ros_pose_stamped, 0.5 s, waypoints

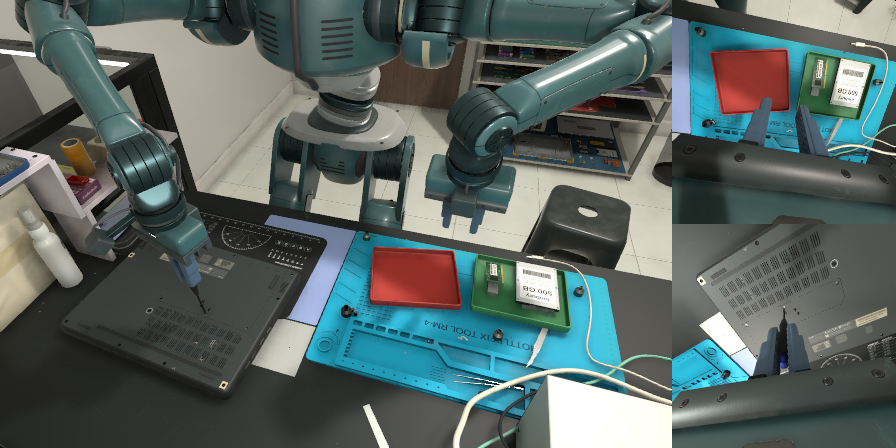R 500 -55 131, -1 1 -100, -25 -97 0, 10. L 299 325 178, -27 1 -96, 2 100 0, 31. Base. Camera 824 327 625, -69 -28 -67, -35 94 -3
right_pose: {position: {x: 0.4999, y: -0.0549, z: 0.1314}, orientation: {x: -0.992, y: 0.127, z: 0.008, w: 0.003}}
right_gripper: {position: 0.0099}
left_pose: {position: {x: 0.2989, y: 0.3250, z: 0.1777}, orientation: {x: -0.009, y: -0.991, z: -0.003, w: 0.134}}
left_gripper: {position: 0.0305}
base: {forward: 0.0000, left: 0.0000, turn_left: 0.000}

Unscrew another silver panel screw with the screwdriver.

right_pose: {position: {x: 0.5000, y: -0.0549, z: 0.1321}, orientation: {x: -0.751, y: 0.661, z: 0.007, w: -0.002}}
right_gripper: {position: 0.0000}
left_pose: {position: {x: 0.2986, y: 0.3252, z: 0.1780}, orientation: {x: -0.009, y: -0.991, z: -0.003, w: 0.134}}
base: {forward: -0.0002, left: 0.0000, turn_left: 0.000}
